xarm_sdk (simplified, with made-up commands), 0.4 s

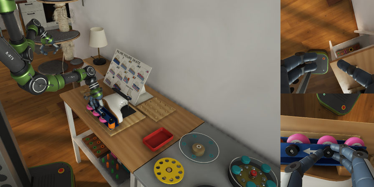R 476 39 104, -3 5 -100, -56 83 6, 14, tips 0 -16 144, 12 16 146, -12 16 147. L 204 601 249, 0 0 -100, 100 -7 0, 38, tips 0 28 129, 12 -27 131, -12 -27 130. Base. Camera 406 -1079 960, 25 79 -56, 96 -28 3
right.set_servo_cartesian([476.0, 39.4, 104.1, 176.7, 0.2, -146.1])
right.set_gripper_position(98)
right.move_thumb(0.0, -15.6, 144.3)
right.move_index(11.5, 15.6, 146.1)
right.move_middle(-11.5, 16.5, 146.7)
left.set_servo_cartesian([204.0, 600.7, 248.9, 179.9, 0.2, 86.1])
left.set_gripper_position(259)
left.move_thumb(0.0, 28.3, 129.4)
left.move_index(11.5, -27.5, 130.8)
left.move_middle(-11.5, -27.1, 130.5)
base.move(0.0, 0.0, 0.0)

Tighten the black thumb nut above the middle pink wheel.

right.set_servo_cartesian([475.6, 40.3, 104.4, 176.7, 0.1, -168.2])
right.set_gripper_position(3)
right.move_thumb(0.0, 13.1, 128.2)
right.move_index(11.5, -8.0, 135.4)
right.move_middle(-11.5, -9.0, 134.9)
left.set_servo_cartesian([203.5, 600.8, 249.0, 179.9, 0.1, 86.1])
left.move_thumb(0.0, 27.6, 129.1)
left.move_index(11.5, -27.0, 130.7)
left.move_middle(-11.5, -27.2, 130.4)
base.move(0.1, 0.0, 0.0)
